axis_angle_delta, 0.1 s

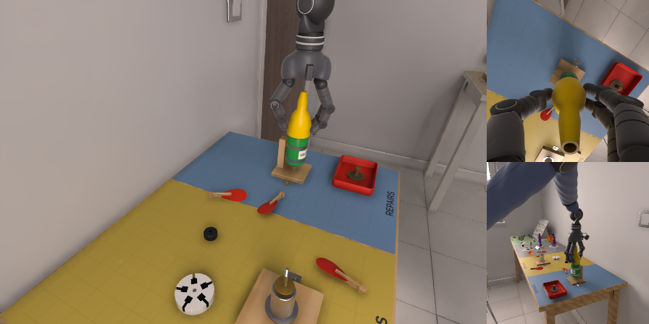R 667 -237 150, 0 0 -100, -93 -38 0, 50, tips 0 -36 176, 15 36 178, -15 36 178. Base. Camera 535 401 436, 34 -77 -54, -91 -41 1

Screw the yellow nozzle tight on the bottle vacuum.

position: 0.0 0.0 0.0; rotation: 0.00 -0.02 -1.00 23.8; gripper: 3.5; thumb: 0.0 2.7 -1.0; index: 0.0 -2.2 -0.6; middle: 0.0 -2.3 -0.6
base: 0.0 0.0 0.0
